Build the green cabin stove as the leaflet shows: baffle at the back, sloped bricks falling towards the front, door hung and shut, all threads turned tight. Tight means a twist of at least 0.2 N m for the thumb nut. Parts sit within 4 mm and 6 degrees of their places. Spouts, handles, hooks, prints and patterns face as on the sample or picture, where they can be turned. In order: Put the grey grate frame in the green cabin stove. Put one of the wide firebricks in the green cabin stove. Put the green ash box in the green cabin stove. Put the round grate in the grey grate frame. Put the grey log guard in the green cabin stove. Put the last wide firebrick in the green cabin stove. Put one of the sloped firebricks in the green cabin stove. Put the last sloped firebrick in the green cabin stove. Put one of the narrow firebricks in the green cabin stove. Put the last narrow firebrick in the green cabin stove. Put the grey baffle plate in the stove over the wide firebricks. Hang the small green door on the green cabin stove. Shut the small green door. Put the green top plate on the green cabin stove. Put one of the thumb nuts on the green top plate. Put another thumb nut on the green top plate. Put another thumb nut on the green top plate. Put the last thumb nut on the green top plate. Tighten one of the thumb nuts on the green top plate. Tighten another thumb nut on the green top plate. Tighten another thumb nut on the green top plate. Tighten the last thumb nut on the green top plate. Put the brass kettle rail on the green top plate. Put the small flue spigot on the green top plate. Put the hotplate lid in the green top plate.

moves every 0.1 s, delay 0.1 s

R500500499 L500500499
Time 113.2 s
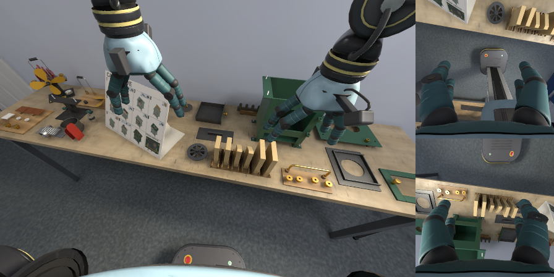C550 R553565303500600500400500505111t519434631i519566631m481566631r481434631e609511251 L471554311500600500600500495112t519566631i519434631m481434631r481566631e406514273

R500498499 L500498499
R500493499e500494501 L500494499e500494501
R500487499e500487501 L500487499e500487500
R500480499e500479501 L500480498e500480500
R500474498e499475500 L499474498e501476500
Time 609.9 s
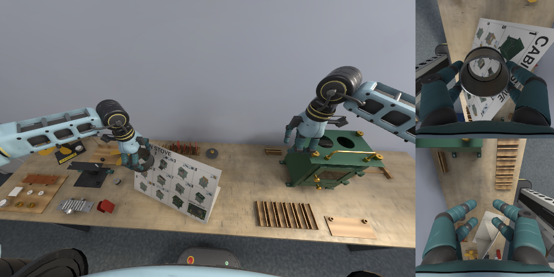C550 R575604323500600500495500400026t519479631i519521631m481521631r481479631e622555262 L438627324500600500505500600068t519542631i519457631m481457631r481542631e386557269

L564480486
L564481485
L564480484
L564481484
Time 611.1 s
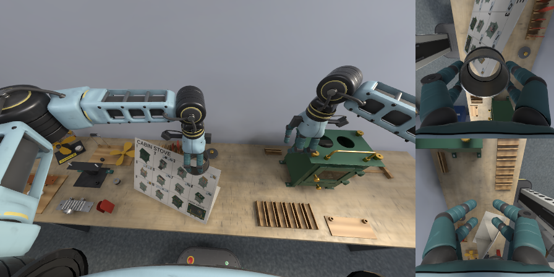C550 R575604323500600500495500400026t519479631i519521631m481521631r481479631e621555262 L492612314500600500505500600068t519542631i519457631m481457631r481542631e417551296

hold
hold
hold
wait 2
L498499499
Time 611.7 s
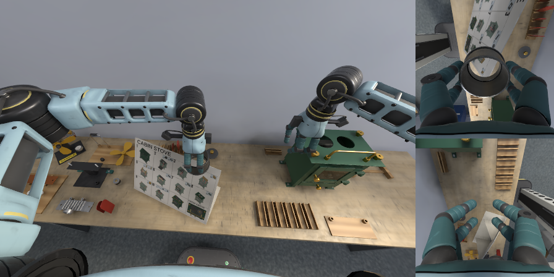C550 R575604323500600500495500400026t519479631i519521631m481521631r481479631e621555262 L492612314500600500505500600068t519542631i519457631m481457631r481542631e418551296

hold
L498499498
hold
hold
L499498499
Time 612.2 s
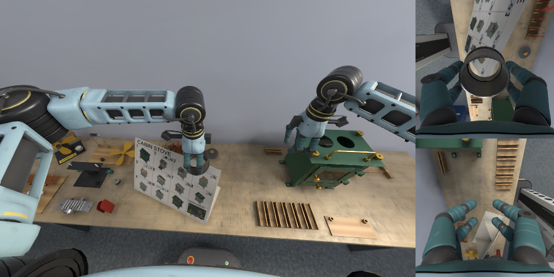C550 R575604323500600500495500400026t519479631i519521631m481521631r481479631e621555262 L492612314500600500505500600068t519542631i519457631m481457631r481542631e417551296

hold
B501498500
B502494501
B505487502
B507479503
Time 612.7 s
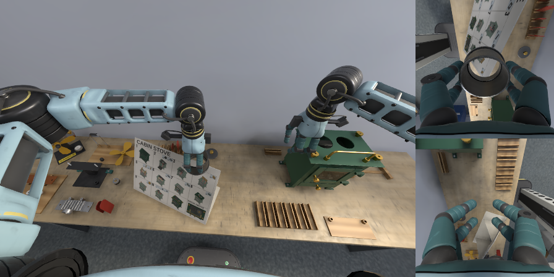C550 R575604323500600500495500400026t519479631i519521631m481521631r481479631e622555262 L492612314500600500505500600068t519542631i519457631m481457631r481542631e418551296

B510472503
B512466504
B515461505
B516455506
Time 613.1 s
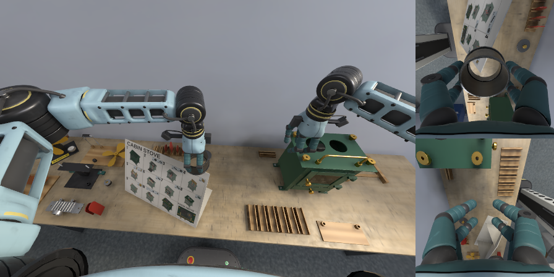C550 R575604323500600500495500400026t519479631i519521631m481521631r481479631e620555261 L492612314500600500505500600068t519542631i519457631m481457631r481542631e416551296

B518451506
B519447507
B521443508
B522440508
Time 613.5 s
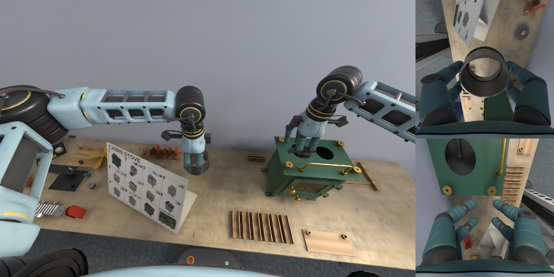C550 R575604323500600500495500400026t519479631i519521631m481521631r481479631e619555261 L492612314500600500505500600068t519542631i519457631m481457631r481542631e415551296

B522439508
B523438508
B523437508
B523438508
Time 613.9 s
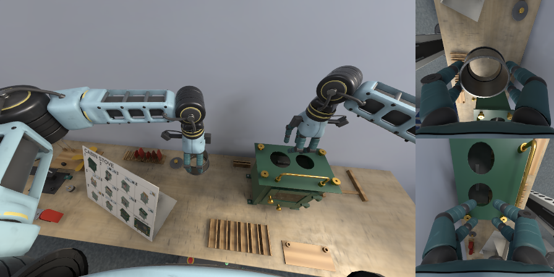C550 R575604323500600500495500400026t519479631i519521631m481521631r481479631e618555261 L492612314500600500505500600068t519542631i519457631m481457631r481542631e414551295

B522440508
B521442507
B520445507
B519449507
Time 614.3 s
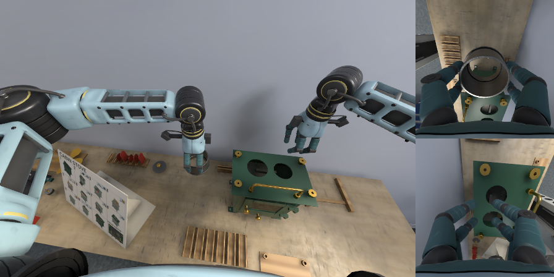C550 R575604323500600500495500400026t519479631i519521631m481521631r481479631e618555260 L492612314500600500505500600068t519542631i519457631m481457631r481542631e414551295

B517453506
B515458505
B513463505
B511470504
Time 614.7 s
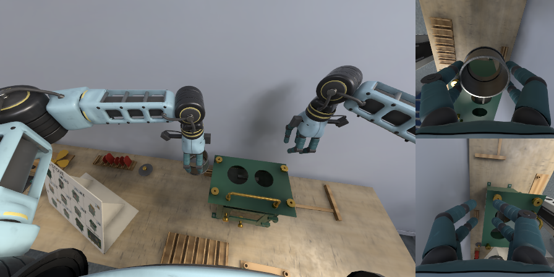C550 R574604323500600500495500400026t519479631i519521631m481521631r481479631e618555261 L491612313500600500505500600068t519542631i519457631m481457631r481542631e414551295

B509476503
B506483502
B503490501
hold
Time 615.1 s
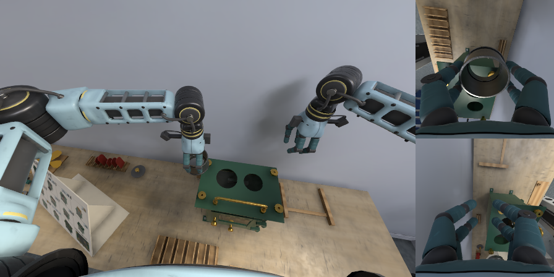C550 R574604323500600500495500400026t519479631i519521631m481521631r481479631e620555261 L491612313500600500505500600068t519542631i519457631m481457631r481542631e415551295

hold
hold
hold
hold
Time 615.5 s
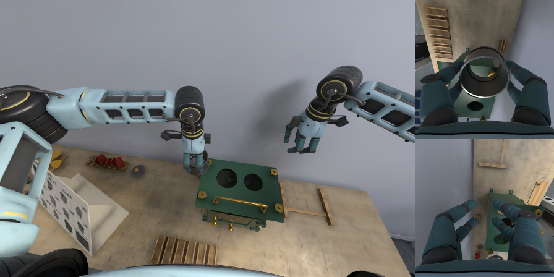C550 R575604323500600500495500400026t519479631i519521631m481521631r481479631e622555262 L492612314500600500505500600068t519542631i519457631m481457631r481542631e417551296

hold
hold
hold
L498498498
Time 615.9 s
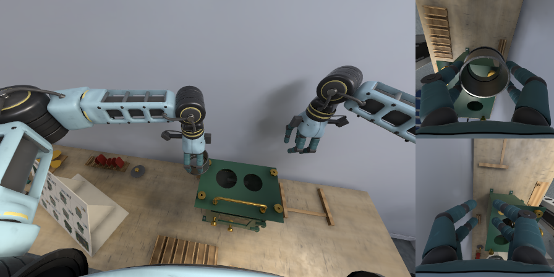C550 R575604323500600500495500400026t519479631i519521631m481521631r481479631e621555262 L492612314500600500505500600068t519542631i519457631m481457631r481542631e417551296

hold
hold
hold
L515496495
L530494492
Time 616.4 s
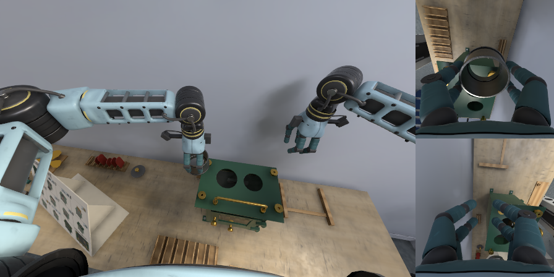C550 R575604323500600500495500400026t519479631i519521631m481521631r481479631e621555262 L492612314500600500505500600068t519542631i519457631m481457631r481542631e417551296

L545493489
L551492487
L552492487
L549493487
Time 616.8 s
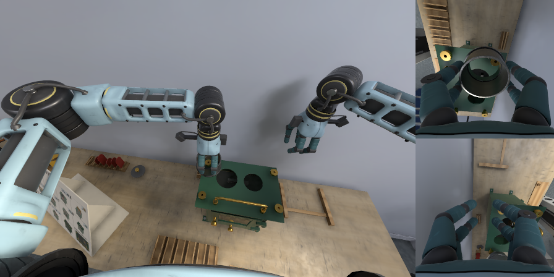C550 R575604323500600500495500400026t519479631i519521631m481521631r481479631e621555262 L505610311500600500505500600068t519542631i519457631m481457631r481542631e429551300

L537500489
L524507492
L511508495
hold
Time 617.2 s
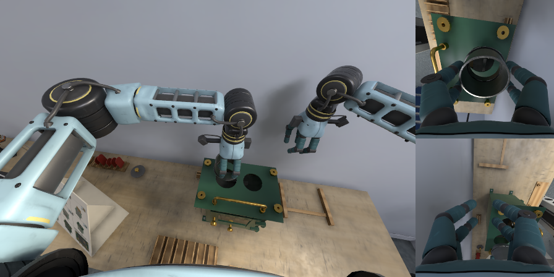C550 R575604323500600500495500400026t519479631i519521631m481521631r481479631e621555262 L519610308499600500505500600068t519542631i519457631m481457631r481542631e442551302

L500500499
hold
hold
hold
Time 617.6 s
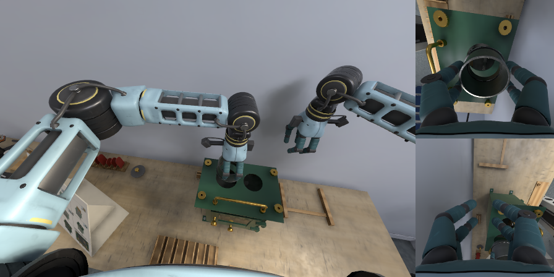C550 R575604323500600500495500400026t519479631i519521631m481521631r481479631e621555262 L520612308500600500505500600068t519542631i519457631m481457631r481542631e444552301

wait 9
R498499498
hold
hold
hold
L499501496501502504500
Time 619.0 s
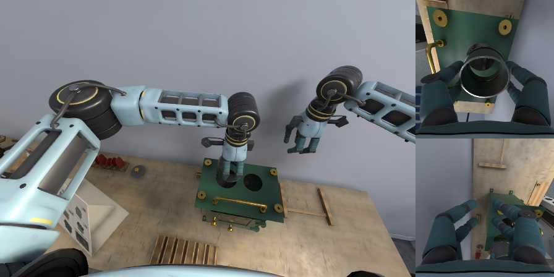C550 R575604323500600500495500400026t519479631i519521631m481521631r481479631e621555262 L520612308500600500505500600068t519542631i519457631m481457631r481542631e444552302

L499504495502505508500
L499507493502507512500
L499508493502507513500
L499509493502506511500
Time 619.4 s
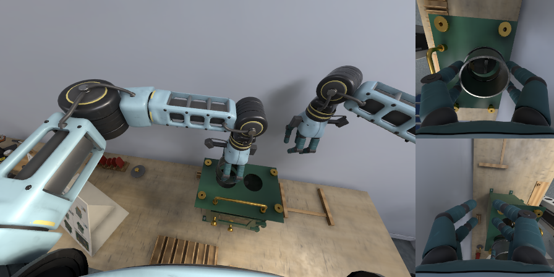C550 R575604323500600500495500400026t519479631i519521631m481521631r481479631e621555262 L520613307492600502509499600068t519542631i519457631m481457631r481542631e448551301

L499509495502505508500
L498509497
L498508498
L500505498
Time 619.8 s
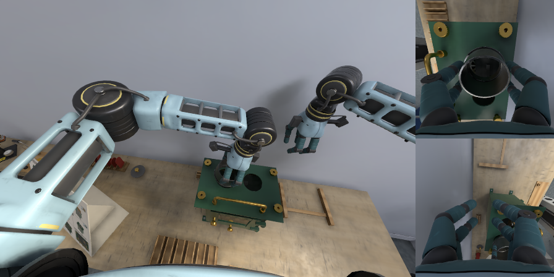C550 R574604323500600500495500400026t519479631i519521631m481521631r481479631e621555262 L520618305481598504516499599068t519542631i519457631m481457631r481542631e454551301

L502502497
L504499497
L503499498500500499500
L499500499499500495500
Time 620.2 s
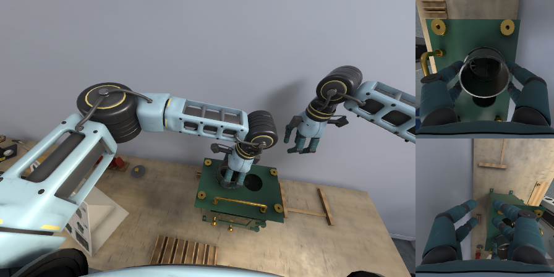C550 R575604323500600500495500400026t519479631i519521631m481521631r481479631e621555262 L521619305481598504516499599068t519542631i519457631m481457631r481542631e455552301

L495502499498500490500
L492503500498500487500
L492503500498500487500
L494505500498500490500
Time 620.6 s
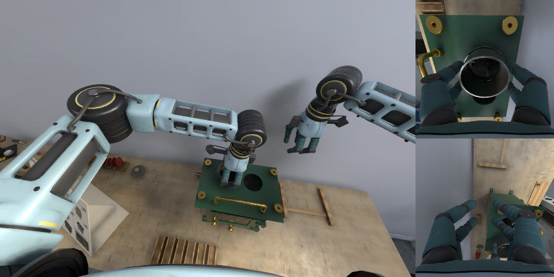C550 R574604323500600500495500400026t519479631i519521631m481521631r481479631e621555262 L520620305492600503516499599068t519542631i519457631m481457631r481542631e450554301

L495506499
L497504499
hold
hold
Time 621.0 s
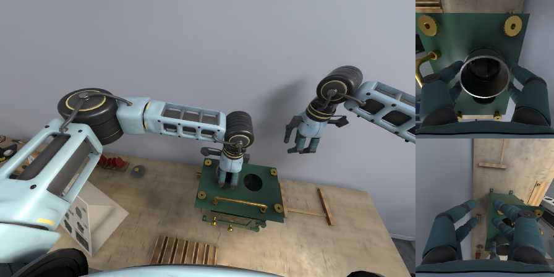C550 R575604323500600500495500400026t519479631i519521631m481521631r481479631e621555262 L519622305499600501516499599068t519542631i519457631m481457631r481542631e444556302

L498501499t499494500i501510500m501510500r501490500
Lt500498500i500503500m500503500r500497500
Lt500501500i500499500m500499500r500501500
Lt500503500i500497500m500497500r500503500
L499500499t500505500i500495500m500495500r500505500
Lt500513500i500487500m500488500r500512500
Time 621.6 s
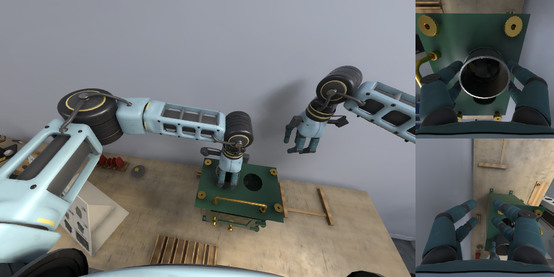C550 R575604323500600500495500400026t519479631i519521631m481521631r481479631e621555262 L519623306499600501516499599073t519544631i519455631m481455631r481545631e443556302

Lt500510500i500490500m500490500r500510500
Li500494500m500494500r500507500
L499498498r500502500
L499492499
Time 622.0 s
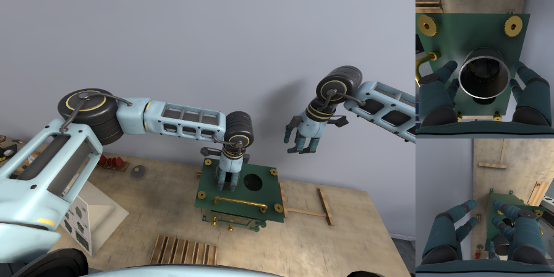C550 R575604323500600500495500400026t519479631i519521631m481521631r481479631e621555262 L519623306499600501516499599093t519555631i519446631m481446631r481554631e444556302

L498484499
L497473500
L493466501
L477473505500503500500
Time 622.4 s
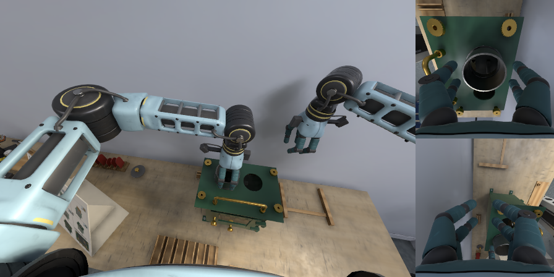C550 R575604323500600500495500400026t519479631i519521631m481521631r481479631e621555262 L518616306499600501516499599093t519555631i519446631m481446631r481555631e443554302

L459486510500505500500
L445502513500506500500
L440513515500507500500
L439519515499507500500
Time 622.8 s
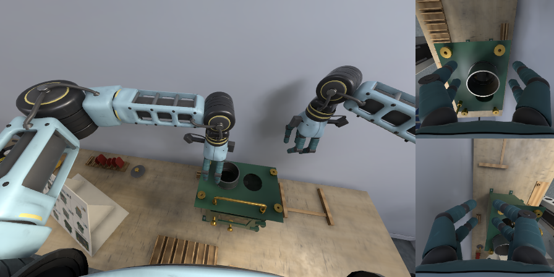C550 R574604323500600500495500400026t519479631i519521631m481521631r481479631e621555262 L505612309499600502521499598093t519555631i519446631m481446631r481555631e431551301

L440521515499507501500
L441522515500507501500
L441523515500508501500e456507478
L442526515500508500500e461507477
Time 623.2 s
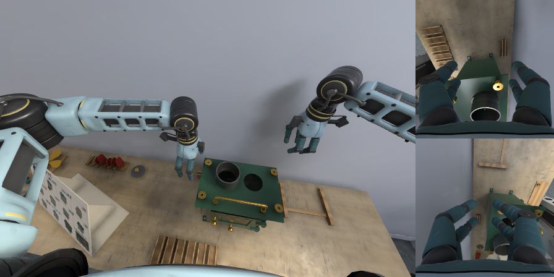C550 R575604323500600500495500400026t519479631i519521631m481521631r481479631e621555262 L485620315500600501530499596093t519555631i519446631m481446631r481555631e414554295

L443528515500507500500
L445531514500507500500
R499499499 L446534514500507501500
L447536513500507501500
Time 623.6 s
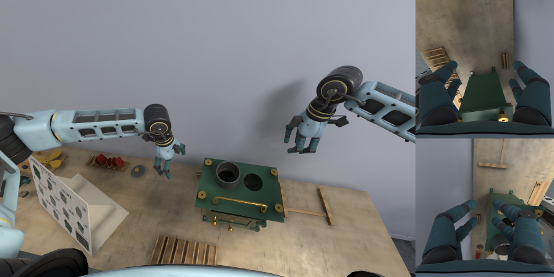C550 R575604323500600500495500400026t519479631i519521631m481521631r481479631e622555262 L466630320500600500538500592093t519555631i519446631m481446631r481555631e400557286

L448537513500507501500
L449537513501507500500
L450537513501507500500
L451536512501507500500
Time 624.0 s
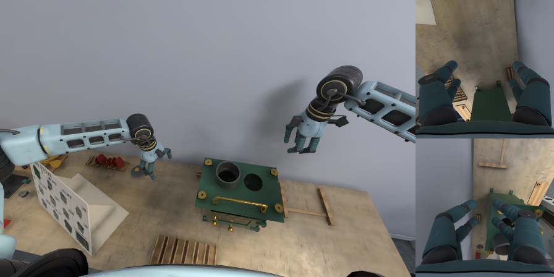C550 R575604323500600500495500400026t519479631i519521631m481521631r481479631e621555262 L448643325500600500546500589093t519555631i519446631m481446631r481555631e393561279

L453534511500507501500e495506493
L460528509500506501500
L469522508
L482513504501502500500
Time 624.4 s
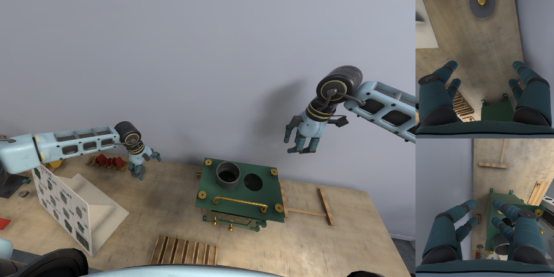C550 R575604323500600500495500400026t519479631i519521631m481521631r481479631e622555262 L434653328500600500552500585093t519555631i519446631m481446631r481555631e391564275

hold
hold
L500499499
hold
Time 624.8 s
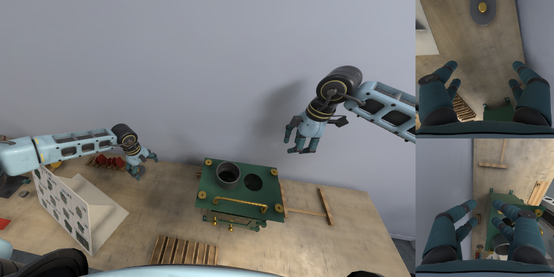C550 R575604323500600500495500400026t519479631i519521631m481521631r481479631e622555262 L429657330500600500554500584093t519555631i519446631m481446631r481555631e390565274

hold
hold
hold
L501499499
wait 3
B500501499
B501508489
